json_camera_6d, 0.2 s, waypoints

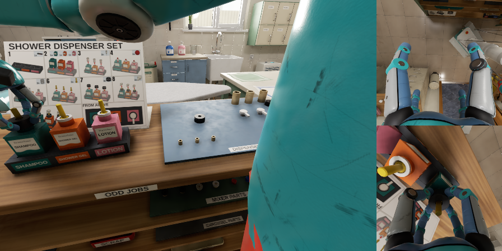R -381 -11 338, 1 86 52, -96 15 -25, 34, tips 0 -24 123, 23 0 123, 0 23 123, -24 0 123. L -456 36 -143, 0 86 51, 53 -44 73, 126, tips 0 73 123, 73 0 123, 0 -73 123, -73 0 123. Base. Head -58 31. Camera 281, 0 -86 -52
{"right": {"position": [-0.381, -0.011, 0.338], "rotation": [0.290, 0.493, -0.820, -0.957, 0.154, -0.246], "gripper": 0.034, "thumb": [0.000, -0.024, 0.123], "index": [0.023, 0.000, 0.123], "middle": [0.000, 0.023, 0.123], "ring": [-0.024, 0.000, 0.123]}, "left": {"position": [-0.456, 0.036, -0.143], "rotation": [-0.849, -0.272, 0.454, 0.529, -0.437, 0.727], "gripper": 0.126, "thumb": [0.000, 0.073, 0.123], "index": [0.073, 0.000, 0.123], "middle": [0.000, -0.073, 0.123], "ring": [-0.073, 0.000, 0.123]}, "base": [0.000, 0.000, 0.000], "head": [-1.013, 0.541]}

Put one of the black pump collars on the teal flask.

{"right": {"position": [-0.381, -0.010, 0.338], "rotation": [-0.444, 0.464, -0.766, -0.896, -0.224, 0.384], "gripper": 0.019, "thumb": [0.000, -0.014, 0.119], "index": [0.008, 0.000, 0.116], "middle": [0.002, 0.008, 0.117], "ring": [-0.007, 0.000, 0.116]}, "left": {"position": [-0.456, 0.036, -0.143], "rotation": [-0.849, -0.273, 0.454, 0.529, -0.437, 0.727], "gripper": 0.126, "thumb": [0.000, 0.073, 0.123], "index": [0.073, 0.000, 0.123], "middle": [0.000, -0.073, 0.123], "ring": [-0.073, 0.000, 0.123]}, "base": [0.000, 0.000, 0.000], "head": [-1.007, 0.541]}
